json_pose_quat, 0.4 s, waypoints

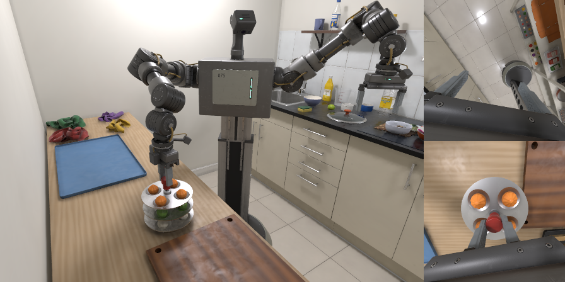R 635 -183 174, 0 0 -100, 63 77 0, 32. L 387 527 391, 0 0 -100, 0 -100 0, 110. Base. Camera 1352 101 643, -91 -16 -39, -17 99 0
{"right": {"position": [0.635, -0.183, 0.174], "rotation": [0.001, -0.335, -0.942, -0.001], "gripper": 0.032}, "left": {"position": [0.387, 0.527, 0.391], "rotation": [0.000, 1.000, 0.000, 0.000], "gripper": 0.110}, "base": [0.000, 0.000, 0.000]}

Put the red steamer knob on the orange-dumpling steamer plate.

{"right": {"position": [0.636, -0.182, 0.166], "rotation": [0.003, -0.644, -0.765, -0.001], "gripper": 0.001}, "left": {"position": [0.388, 0.527, 0.390]}}
